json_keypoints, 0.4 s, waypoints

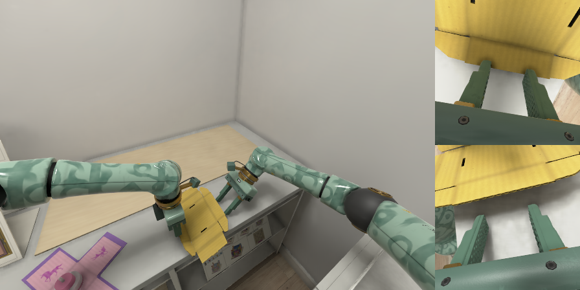R 538 -105 24, -22 67 -71, 95 31 -1, 50. L 487 59 31, -1 1 -100, -95 -31 1, 40. Base. Camera 179 -16 530, 81 -15 -56, -18 -98 0
{"right": {"points": [564.6, -185.4, 109.3, 504.9, -115.9, 24.3, 571.7, -94.4, 23.9]}, "left": {"points": [488.3, 58.3, 151.1, 458.6, 50.2, 31.3, 515.8, 68.7, 31.0]}, "base": [0.0, 0.0, 0.000]}

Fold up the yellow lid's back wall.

{"right": {"points": [558.6, -165.5, 105.9, 498.5, -96.3, 20.9, 565.1, -74.4, 20.6]}, "left": {"points": [489.1, 56.7, 173.2, 458.3, 34.7, 54.0, 525.1, 56.2, 53.5]}, "base": [-0.1, 0.0, 0.000]}
